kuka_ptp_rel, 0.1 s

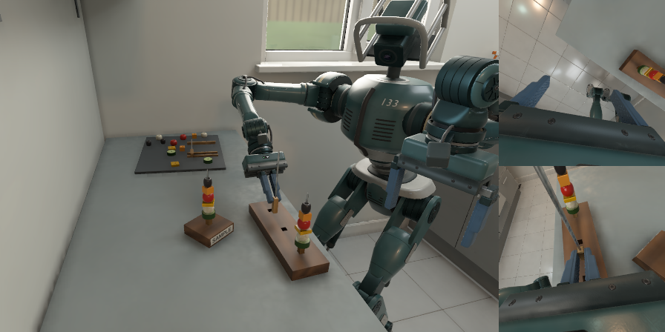R joints 96 36 -103 102 -76 30 -15, 504 16 85, 24 74 -64, 95 -30 0, 11. L joints 122 50 -106 70 -74 105 -161, 512 381 232, 0 0 -100, 0 -100 0, 110. Torso joints 274. Base. Camera 989 547 508, -55 -72 -42, -80 59 3

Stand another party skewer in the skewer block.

R: PTP_REL {A1 -0.10, A2 -1.54, A3 -0.24, A4 -0.94, A5 -0.63, A6 -0.45, A7 0.97}
R: GRIP(0.0)
L: PTP_REL {A1 -0.04, A2 0.00, A3 -0.01, A4 -0.08, A5 0.00, A6 -0.02, A7 -0.08}
